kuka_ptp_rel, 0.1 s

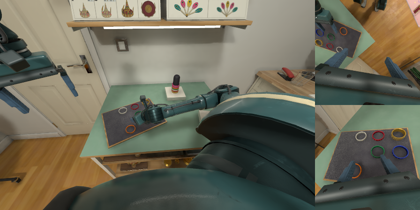R joints 48 59 -78 123 12 -62 -105, 484 -214 886, 74 6 -67, 9 -100 1, 74. L joints 109 18 -87 80 -74 102 -115, 478 49 1150, 0 0 -100, 0 100 0, 110. Torso joints 419. Base. Head -38 43. Camera 94 -51 1352, 57 -45 -68, -62 -79 0

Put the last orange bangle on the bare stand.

R: PTP_REL {A1 -0.26, A2 -2.61, A3 -0.61, A4 -0.79, A5 -1.00, A6 -0.74, A7 -0.32}
